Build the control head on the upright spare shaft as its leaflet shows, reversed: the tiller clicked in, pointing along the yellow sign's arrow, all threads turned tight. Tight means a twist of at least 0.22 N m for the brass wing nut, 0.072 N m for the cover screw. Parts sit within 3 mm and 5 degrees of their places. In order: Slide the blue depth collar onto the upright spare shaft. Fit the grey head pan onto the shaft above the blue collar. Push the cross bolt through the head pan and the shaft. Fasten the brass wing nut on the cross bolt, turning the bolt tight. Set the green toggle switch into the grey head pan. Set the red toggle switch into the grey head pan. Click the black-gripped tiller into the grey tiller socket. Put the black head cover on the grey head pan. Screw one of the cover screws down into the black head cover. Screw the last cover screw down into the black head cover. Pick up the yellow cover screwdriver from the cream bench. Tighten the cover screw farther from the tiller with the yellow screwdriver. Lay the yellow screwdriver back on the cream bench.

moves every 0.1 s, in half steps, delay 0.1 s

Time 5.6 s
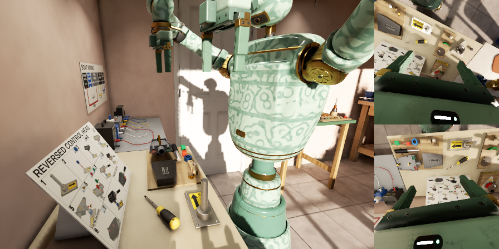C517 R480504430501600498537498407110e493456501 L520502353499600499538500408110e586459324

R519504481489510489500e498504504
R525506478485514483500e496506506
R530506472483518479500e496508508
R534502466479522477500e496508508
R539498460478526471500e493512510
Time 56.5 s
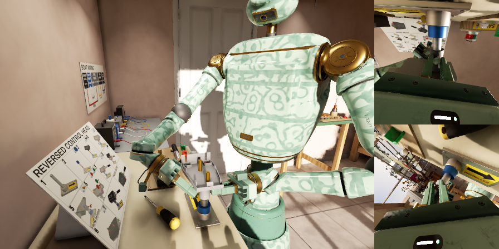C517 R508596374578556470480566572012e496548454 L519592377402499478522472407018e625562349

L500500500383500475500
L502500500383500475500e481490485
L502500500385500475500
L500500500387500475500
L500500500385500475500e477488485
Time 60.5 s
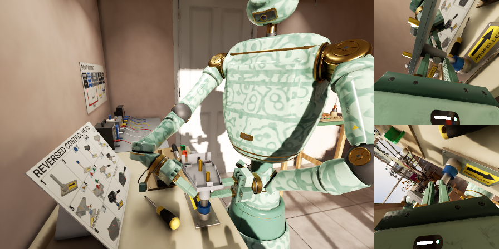C517 R508596374578556470480566572012e496548454 L519592377402499478493596529034e600550338

L502498500615500525500e532514508
L502498500613500527500
L500500502613500527500
L500500502615500525500e527514510
L502500500615500525500
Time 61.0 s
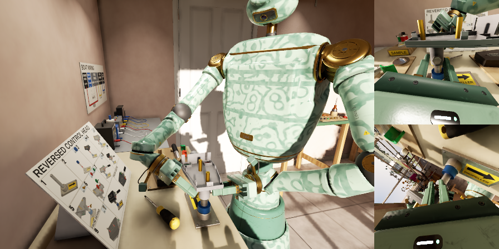C517 R508596374578556470480566572012e496548454 L519592377402499478478518596034e609554340

L502500500615500525500
L500500502613500525500e521512509
L500498502613500525500
L500498502613500525500
L502500500615500525500e521510511
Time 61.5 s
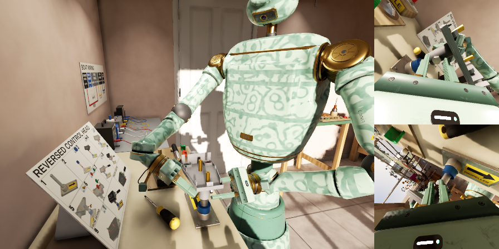C517 R508596374578556470480566572012e496548454 L519592377402499478487422561034e616557343

L502500500615500525500
L500498500613500525500
L500498502613500525500e517508513
L500500502615500525500
L500500502615500525500
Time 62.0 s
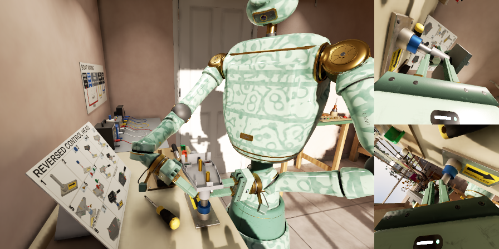C517 R508596374578556470480566572012e496548454 L519592377402499478510409460034e622560346

L500498500589500519466
L502498500541500511500
L500500500510500503500
hold
L500500500474500494500e491494491
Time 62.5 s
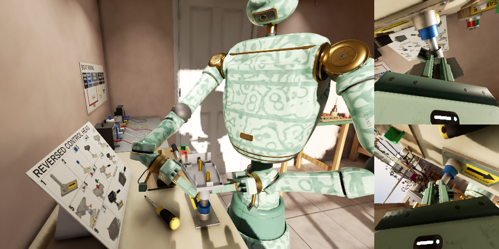C517 R508596374578556470480566572012e496548454 L519592377403499478520451415018e625562349

L500500500429500484500
L500500500395500476500
L500500500385500475500e481490483
L500500500385500475500
L500500500385500475500
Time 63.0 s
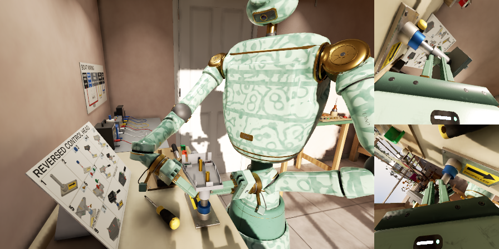C517 R508596374578555470480566572012e496548454 L519592377402499478509407464018e621560346

L500500500385500475500e477488485
L502500500383500475500
L500500500383500473500
L500498500383500473500e475486486
L502498500385500475500
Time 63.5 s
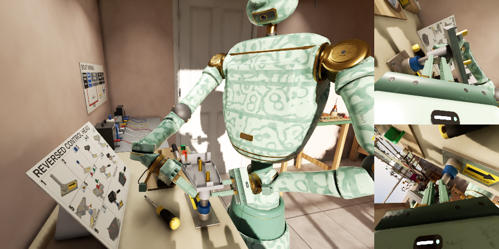C517 R508596374578555470480566572012e496548454 L519592377403499478486426565018e616557343

L500498500385500475500
L500498500385500475500e471486488
L502498500385502475500
L500498500385502475500
L500498500383500475500e467484490
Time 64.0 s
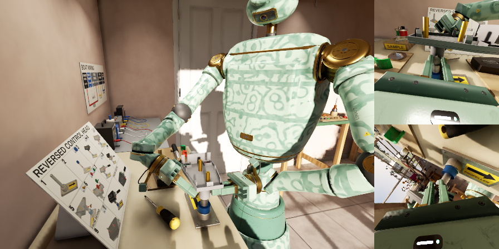C517 R508596374578555470481566572012e496548454 L519592377403499477478525594018e609554340

L500498500383500475500
L500498500385502475500
L502500500385502475500e464480494
L502500500383500475500
L500500500385500473500
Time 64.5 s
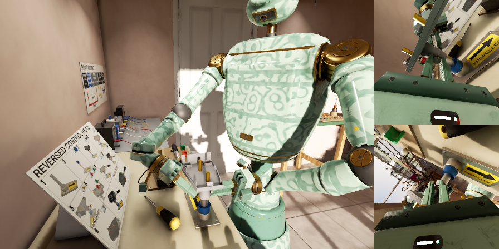C517 R508596374578555470480566572012e496548454 L519592377402498478494598520018e600549338

L500500500385500473500
L502500500385500473500e458480501
L500500500385500475500
L500500500411500481500
L502500500455500489500
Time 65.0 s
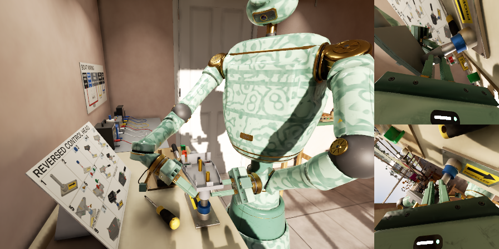C517 R508596374578555470480566572012e496548454 L519592377402498478516563424018e589544338

hold
hold
L502500500502500500516
hold
hold
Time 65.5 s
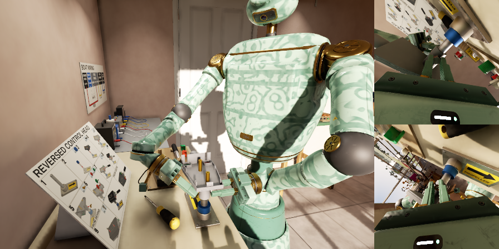C517 R508596374578555470480566572012e496548454 L519592377402498478519545413019e587543338

L500500500
L498500500508500500500
L500500500547500511500
L500498502591500520500
L500498502611500525500e534518498
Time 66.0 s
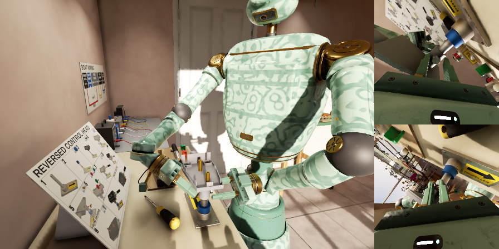C517 R508596374578555470480566572012e496548454 L519592377402499478517559421034e589544338

L500498500613500525500
L500500500613500525500
L502500502613500525500
L502500502615500525500e534516504
L500498502615500527500
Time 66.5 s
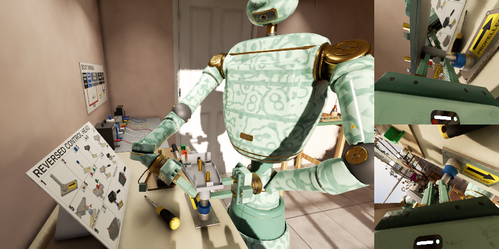C517 R508596374578555470480566572012e496548454 L519592377403499478496599512034e600549338

L500498500613500527500
L500500500613500525500e530514506
L500500500613500525500
L500500502613500525500
L502500502615500525500e528512508
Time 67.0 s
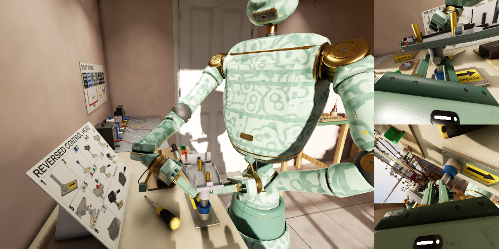C517 R508596374578555470480566572012e496548454 L519592377403499478479534591034e608553340

L502498500615500525500
L500498500613500525500
L500500502613500527500e523512511
L500500500615500525500
L500500500613500525500
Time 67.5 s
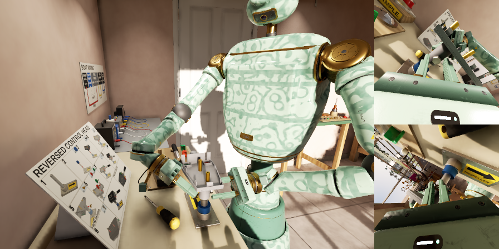C517 R508596374578556470480566572012e496548454 L519592377402499478484432572034e615557342

L502500500615500525500e521510513
L500498502615500525500
L500498502613500525500
L500500502615500525500e517510513
L500500500615500525500
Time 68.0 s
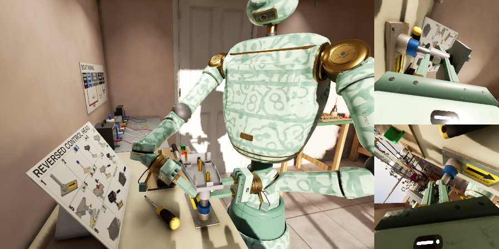C517 R508596374578555470480566572012e496548454 L519592377402499478507403475034e622560346

L500498500605500522466
L502500502565500514500
L500500502524500505500
L500500500
L500500500492500498500
